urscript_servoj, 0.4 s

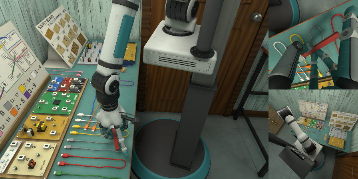R joints -72 44 110 6 28 39, 196 465 840, -5 -1 -100, 88 47 -5, 10, tips 0 -13 146, 100 -32 140, 7 11 146, -5 11 146, -63 -20 147. Torso joints 742. Base. Camera -31 914 1461, 24 -74 -62, -95 -32 1
servoj([-1.2597, 0.7626, 1.9153, 0.1068, 0.4879, 0.6720])
rq_move(240)
set_thumb([0.000, -0.013, 0.146])
set_index([0.100, -0.032, 0.140])
set_middle([0.007, 0.011, 0.146])
set_ring([-0.005, 0.011, 0.146])
set_little([-0.063, -0.020, 0.147])
set_torso([0.742])
set_base([0.000, 0.000, 0.0000])

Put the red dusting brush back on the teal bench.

servoj([-1.3535, 0.9167, 1.7282, 0.0004, 0.4984, 0.9201])
rq_move(255)
set_thumb([0.000, 0.007, 0.133])
set_index([0.099, -0.033, 0.140])
set_middle([-0.002, -0.005, 0.135])
set_ring([0.004, -0.004, 0.135])
set_little([-0.062, -0.020, 0.147])
set_base([0.000, 0.000, 0.0001])
